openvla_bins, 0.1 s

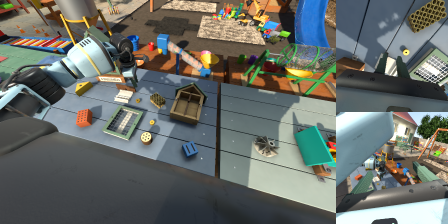R 156 -139 67, -61 -61 50, 70 -72 -2, 110. L -182 -164 631, 2 51 86, 3 86 -51, 26. Base. Head 15 56. Camera 531, 0 -56 -83

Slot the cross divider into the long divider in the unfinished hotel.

128 128 128 128 128 128 255 116 124 131 125 134 139 60 128 128 128 128 128
